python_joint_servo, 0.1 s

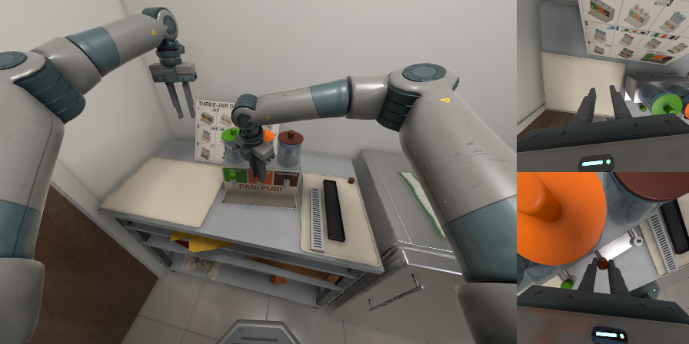R joints 105 9 -104 95 -85 84 -52, 594 16 147, 13 -12 -98, -69 -72 -1, 25. L joints 108 28 -94 53 -80 103 -148, 756 298 306, 1 0 -100, 11 -99 0, 34. Torso joints 631. Base. Head 2 42. Camera 136 4 583, 74 3 -67, 4 -100 0
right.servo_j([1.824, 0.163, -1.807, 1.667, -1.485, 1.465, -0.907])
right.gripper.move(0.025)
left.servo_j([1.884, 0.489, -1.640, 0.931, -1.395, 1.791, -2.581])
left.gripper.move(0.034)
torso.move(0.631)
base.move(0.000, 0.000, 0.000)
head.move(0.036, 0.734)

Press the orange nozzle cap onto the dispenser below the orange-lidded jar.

right.servo_j([1.802, 0.164, -1.821, 1.666, -1.501, 1.446, -0.907])
right.gripper.move(0.000)
left.servo_j([1.883, 0.480, -1.641, 0.912, -1.396, 1.794, -2.592])
torso.move(0.629)
